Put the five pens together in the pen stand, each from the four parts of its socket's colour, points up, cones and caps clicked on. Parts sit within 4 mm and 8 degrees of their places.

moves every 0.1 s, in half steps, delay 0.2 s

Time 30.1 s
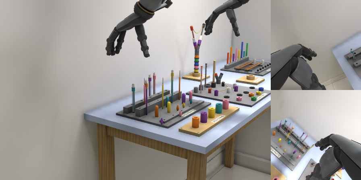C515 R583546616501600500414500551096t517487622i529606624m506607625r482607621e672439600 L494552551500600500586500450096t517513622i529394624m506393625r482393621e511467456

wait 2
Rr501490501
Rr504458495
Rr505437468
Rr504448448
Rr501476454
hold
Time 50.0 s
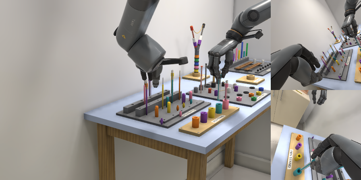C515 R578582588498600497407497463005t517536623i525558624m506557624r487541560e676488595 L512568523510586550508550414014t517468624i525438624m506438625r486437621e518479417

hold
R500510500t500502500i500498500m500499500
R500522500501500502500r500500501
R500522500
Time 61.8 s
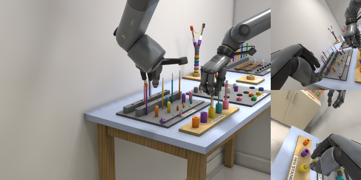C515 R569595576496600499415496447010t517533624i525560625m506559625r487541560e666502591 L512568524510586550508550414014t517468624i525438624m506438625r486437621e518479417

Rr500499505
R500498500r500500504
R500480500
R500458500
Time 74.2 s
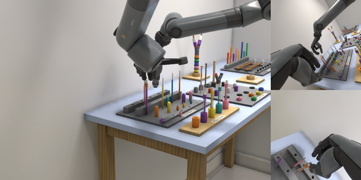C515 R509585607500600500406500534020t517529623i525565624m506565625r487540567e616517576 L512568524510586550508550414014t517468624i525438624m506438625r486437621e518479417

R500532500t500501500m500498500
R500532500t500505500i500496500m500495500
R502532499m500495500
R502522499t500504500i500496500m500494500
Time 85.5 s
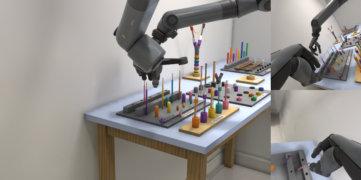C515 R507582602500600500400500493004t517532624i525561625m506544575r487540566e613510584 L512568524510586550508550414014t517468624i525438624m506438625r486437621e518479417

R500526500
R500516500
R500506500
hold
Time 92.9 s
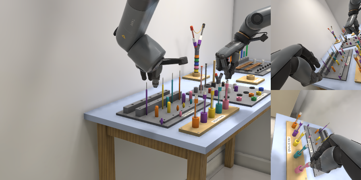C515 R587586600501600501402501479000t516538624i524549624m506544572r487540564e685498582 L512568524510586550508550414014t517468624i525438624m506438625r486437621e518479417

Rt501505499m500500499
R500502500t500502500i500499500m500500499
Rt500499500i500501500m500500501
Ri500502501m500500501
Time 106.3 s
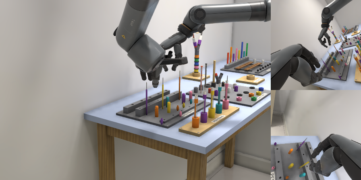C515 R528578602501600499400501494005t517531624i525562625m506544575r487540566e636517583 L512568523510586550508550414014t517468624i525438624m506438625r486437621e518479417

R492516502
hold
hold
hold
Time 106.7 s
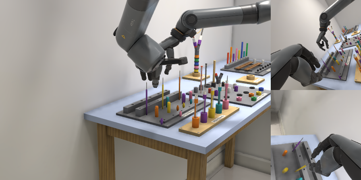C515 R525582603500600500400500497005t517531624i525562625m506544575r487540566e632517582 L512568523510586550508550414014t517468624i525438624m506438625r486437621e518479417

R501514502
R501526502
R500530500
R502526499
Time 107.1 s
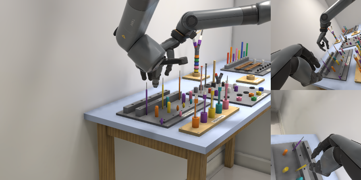C515 R525584603500600500400500497005t517531624i525562625m506544575r487540566e632518581 L512568524510586550508550414014t517468624i525438624m506438625r486437621e518479417

R502516499
hold
hold
hold
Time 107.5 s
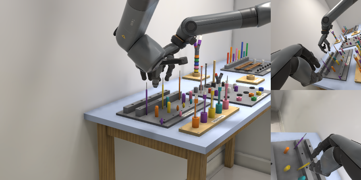C515 R525588603500600500400500497005t517531624i525562625m506544575r487540566e631518580 L512568524510586550508550414014t517468624i525438624m506438625r486437621e518479417

R500500500t500507500i499494500
hold
Rt500507499i499493499
Rt500507499i499493499
Rt500504499i500496499m500500499
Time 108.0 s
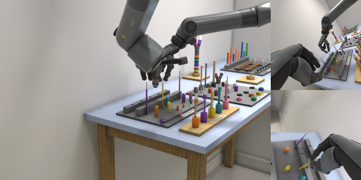C515 R525588603500600500400500497000t517538624i524556625m506544575r487540566e631518580 L512568524510586550508550414014t517468624i525438624m506438625r486437621e518479417

Rm500500498r500500498
R500496500t501503499i500496499m500500497
R500476500r500500498
R502452499
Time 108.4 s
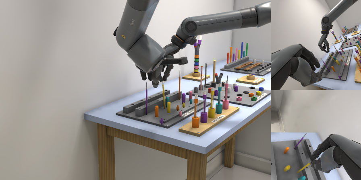C515 R525588603500600500400500497000t516540624i524554625m506544573r487540565e631518580 L512568524510586550508550414014t517468624i525438624m506438625r486437621e518479417

R505440496500498500500m500500499r500501499
R513438494500492500500
R534440481498486501500
R555444468498480501500
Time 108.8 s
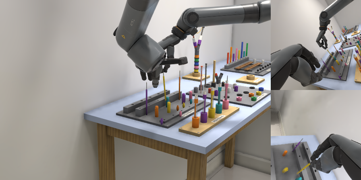C515 R526576603500600500400500495000t516540624i524553625m506544571r487541564e635517583 L512568523510586550508550414014t517468624i525438624m506438625r486437621e518479417

R571450459496474501500
R580454454496472501500
R583462451496472501500
R582466449496472501500
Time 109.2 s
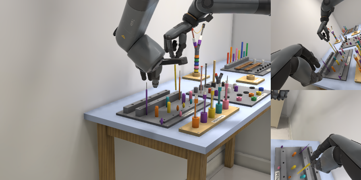C515 R540565594499600498403498477000t516540624i524553625m506544571r487541563e651513587 L512568524510586550508550414014t517468624i525438624m506438625r486437621e518479417

R582470449496472501500
R579474452496472501500
R571478459496476501500
R558482465498480501500e549476495
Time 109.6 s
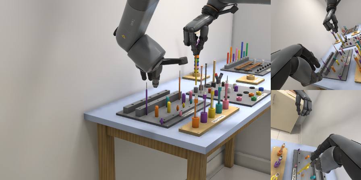C515 R559557582497600496410496456000t516540624i524553625m506544571r487541563e668506587 L512568524510586550508550414014t517468624i525438624m506438625r486437621e518479417

R542492474498484501500
R528500483497490499500
R512502492497496499500
R504500499
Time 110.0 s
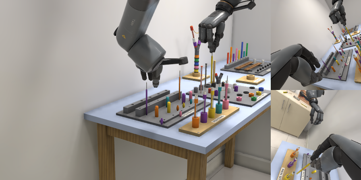C515 R567555577497600495415495448000t516540624i524553625m506544571r487541563e676501586 L512568523510586550508550414014t517468624i525438624m506438625r486437621e518479417

hold
R500500500
hold
R500502500498500501500
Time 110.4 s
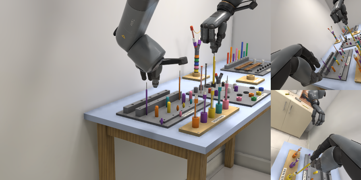C515 R568555577497600494415495447000t516540624i524553625m506544571r487541563e676501586 L512568524510586550508550414014t517468624i525438624m506438625r486437621e518479417

R502506499497500503500
R503508501495500504500
R503508501495500504500
R500504500496500501500
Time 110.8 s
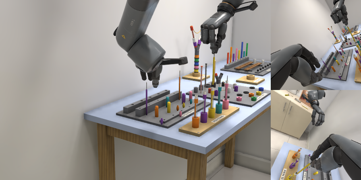C515 R568556577496600492415492447000t516540624i524553625m506544571r487541563e677501586 L512568523510586550508550414014t517468624i525438624m506438625r486437621e518479417

hold
hold
hold
R500502500
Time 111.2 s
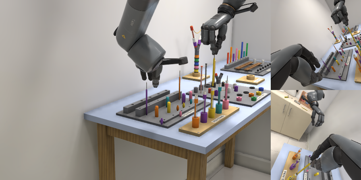C515 R568557577495599490415491447000t516540624i524553625m506544571r487541563e677502585 L512568524510586550508550414014t517468624i525438624m506438625r486437621e518479417

R500506500
R500508500
R500510500
R500512500
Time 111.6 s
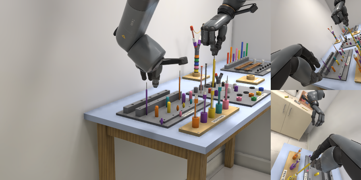C515 R568558577495599490416491447000t516540624i524553625m506544571r487541563e676502585 L512568524510586550508550414014t517468624i525438624m506438625r486437621e518479417

R500510500
R502506499
hold
hold
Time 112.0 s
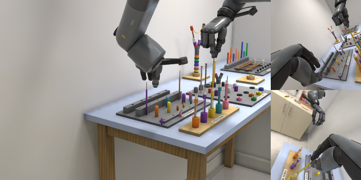C515 R568560577495599490415491447000t516540624i524553625m506544571r487541563e676503585 L512568524510586550508550414014t517468624i525438624m506438625r486437621e518479417

hold
R500516500
R500534500
R500542500
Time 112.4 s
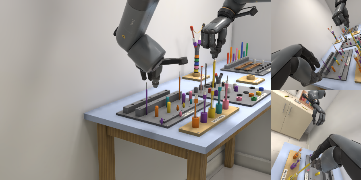C515 R568562577495599490416491447000t516540624i524553625m506544571r487541563e676503585 L512568523510586550508550414014t517468624i525438624m506438625r486437621e518479417

R500546500
R500548500
R500548500
R500548500
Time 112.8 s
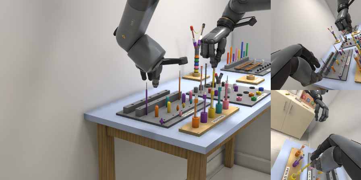C515 R568572577495599490416491447000t516540624i524553625m506544571r487541563e675506583 L512568524510586550508550414014t517468624i525438624m506438625r486437621e518479417

R500548500
R501548502
R500546500
R500526500
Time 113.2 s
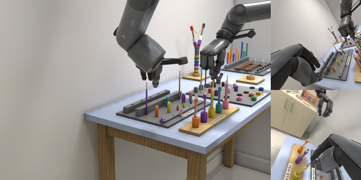C515 R568582577495599490416491447000t516540624i524553625m506544571r487541563e672510581 L512568523510586550508550414014t517468624i525438624m506438625r486437621e518479417

hold
hold
R500500500
hold
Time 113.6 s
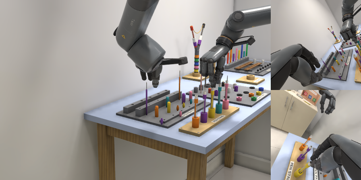C515 R568586577495599490416491447000t516540624i524553625m506544571r487541563e671511580 L512568523510586550508550414014t517468624i525438624m506438625r486437621e518479417

Rt501501499i500498499
R500502500t501500500i500499500
Rt500499500i500501500
R500498500t500499500i500502500
Rt500498500i500503500
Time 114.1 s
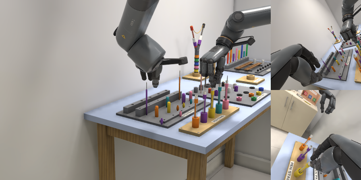C515 R568586577495599490416491447000t517538624i524554626m506544571r487541563e671511580 L512568524510586550508550414014t517468624i525438624m506438625r486437621e518479417

Rt500497500i500504500
Rt500494500i501507500m500500501r500500501
Rm500500503r500499502
Rr500499503
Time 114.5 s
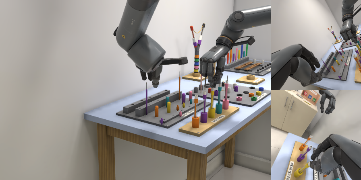C515 R568586577495599490416491447000t516535624i524558625m506544571r487541564e671511580 L512568524510586550508550414014t517468624i525438624m506438625r486437621e518479417

Ri500501500
R502492499m500500501
R502474499m500500501
R494462502500502500500
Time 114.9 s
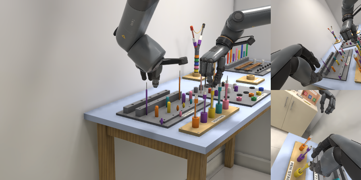C515 R568585577495599490415491447004t516532624i525562625m506544574r487540566e671510580 L512568524510586550508550414014t517468624i525438624m506438625r486437621e518479417

R474466504500506500500
R450476508502510499500
R426488511503514497500
R407496513503518497500
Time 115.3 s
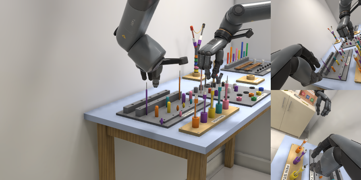C515 R563578578495599491413491451004t516532624i525562625m506544575r487540566e669511582 L513568523510586550508550414014t517468624i525438624m506438625r486437621e518479417

R398500516503522497500e415538489
R395502514505522496500
R395504514505522496500
R395506514506522498500
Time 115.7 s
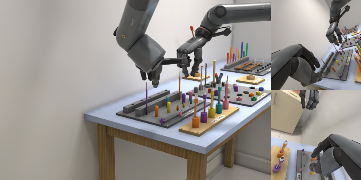C515 R542578581497600494407495464004t516532624i525562625m506544575r487540566e651518581 L512568524510586550508550414014t517468624i525438624m506438625r486437621e518479417

R396508516506522498500
R404508516506520498500
R418506513504518499500
R434506510504514499500
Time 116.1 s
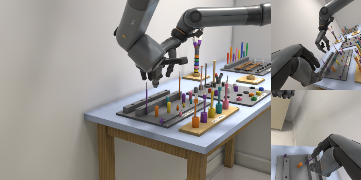C515 R519580585499600498402499479004t516532624i525562625m506544575r487540566e629520578 L512568523510586550508550414014t517468624i525438624m506438625r486437621e518479417

R454508506504510499500
R472508505502506499500
hold
hold
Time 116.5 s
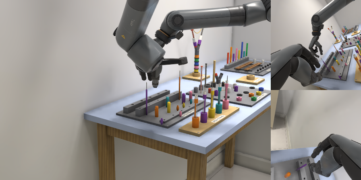C515 R508582587501600499401501487004t516532624i525562625m506544575r487540566e617518575 L512568523510586550508550414014t517468624i525438624m506438625r486437621e518479417

hold
R500512500
R500526500501502502500
R500530500
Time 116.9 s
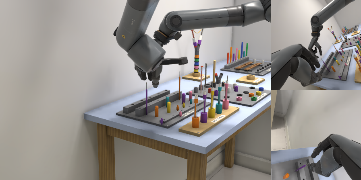C515 R508583587501600500401501487004t516532624i525562625m506544575r487540566e617518575 L512568524510586550508550414014t517468624i525438624m506438625r486437621e518479417

R500528500
R500516500
hold
hold
